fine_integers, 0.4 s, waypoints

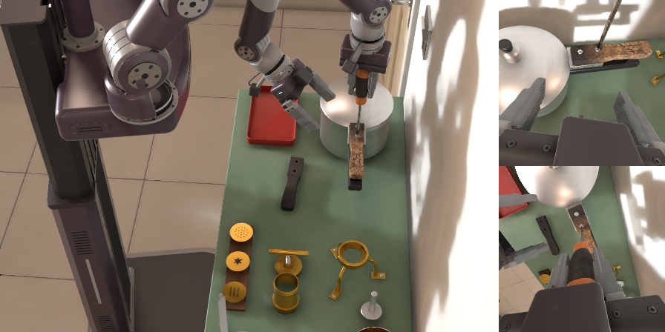R 508 -74 300, 0 0 -100, 93 -37 0, 30. L 434 -11 177, 66 -35 -67, -47 -88 -1, 94. Base. Camera 185 -1315 1534, 4 65 -76, 100 -9 -2
50767,-7391,30018,25961,17608,21,3040,43433,-1144,17673,26274,-6609,11674,9400,0,0,0

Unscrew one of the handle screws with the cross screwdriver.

50697,-7134,30089,31135,3763,-34,2080,43410,-1140,17673,26274,-6608,11674,9400,12,-2,3
